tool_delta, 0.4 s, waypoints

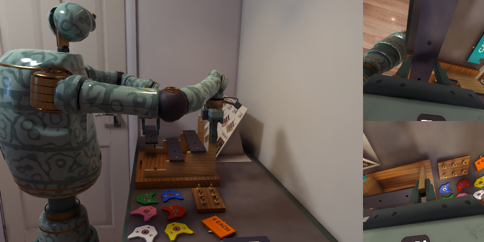R 122 316 994, 0 100 0, 11 0 -99, 12. L -138 377 1274, 0 100 1, 99 0 13, 54. Base. Camera 504, 0 24 97, 100 -2 0

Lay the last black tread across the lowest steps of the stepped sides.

R500500503500500500488 L355511494500499502490 B500500500
